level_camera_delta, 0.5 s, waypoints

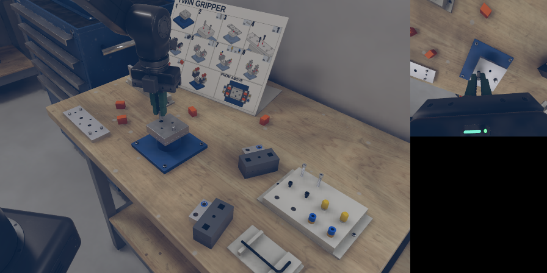R -120 474 700, 0 100 0, 96 0 -29, 9. Base. Camera 1386, 0 63 78, 100 1 0

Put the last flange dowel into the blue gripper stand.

R500506502500500500491
